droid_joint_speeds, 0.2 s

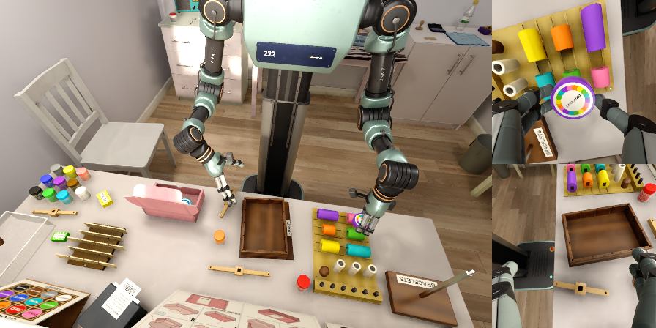R joints -12 12 111 52 -93 9, 351 -136 137, 0 64 -77, 100 -1 0, 126, tips 0 -85 139, 12 84 140, -12 84 141. L joints 0 12 105 13 -104 -13, 414 297 113, 0 0 -100, -96 28 0, 53, tips 0 35 145, 12 -35 146, -12 -35 146. Torso joints 805. Base. Camera 862 -22 817, -66 -11 -74, -17 99 1

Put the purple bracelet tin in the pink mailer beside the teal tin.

[0.00, -0.01, 0.00, -0.01, 0.00, 0.00, 0.00, 0.000, 0.000, 0.000, 0.000, 0.000, 0.000, 0.000, 0.000, 0.000, -0.02, -0.61, 0.17, -0.61, -0.18, -0.10, 0.70, 0.000, 0.000, 0.000, 0.000, 0.000, 0.000, 0.000, 0.000, 0.000, 0.000, 0.000, 0.000, 0.00]
